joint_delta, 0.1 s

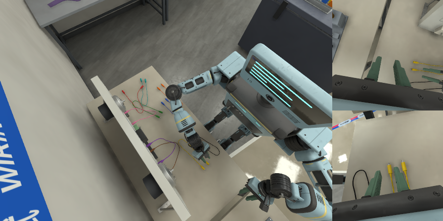R joints 98 25 -101 104 90 -37 -25, 403 67 70, -9 67 -74, 99 13 0, 30. L joints 111 72 -75 139 77 -91 71, 409 297 255, 43 3 -90, 8 -100 0, 30. Torso joints 446. Base. Camera 657 -27 1133, -22 -30 -93, -80 60 -1

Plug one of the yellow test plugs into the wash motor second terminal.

R440481507454500547449500 L500500500500500500500500
